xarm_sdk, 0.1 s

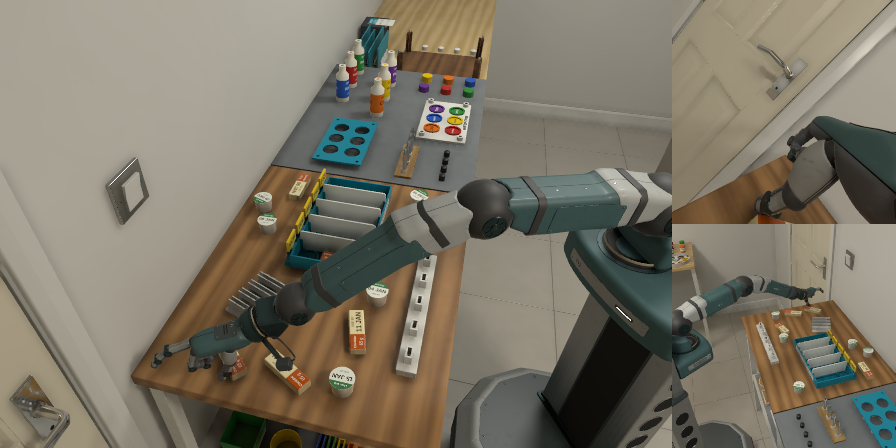R 907 -61 35, 44 -5 -90, 90 -7 44, 67, tips 16 3 125, 21 42 64, 4 127 121. Base. Camera 801 530 866, -20 -73 -65, -96 27 -1
arm.set_servo_cartesian([907.1, -61.4, 35.4, 153.9, 1.0, 85.4])
arm.set_gripper_position(590)
arm.move_thumb(16.2, 2.8, 124.6)
arm.move_index(20.6, 42.2, 63.9)
arm.move_middle(4.2, 126.7, 120.6)
base.move(0.0, 0.0, 0.0)

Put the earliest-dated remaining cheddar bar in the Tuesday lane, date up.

arm.set_servo_cartesian([884.6, -63.3, 35.3, 154.1, 1.0, 85.2])
arm.set_gripper_position(592)
arm.move_thumb(16.6, 2.0, 124.6)
arm.move_index(20.5, 41.7, 64.4)
arm.move_middle(4.3, 126.9, 119.8)
base.move(0.1, 0.0, 0.0)
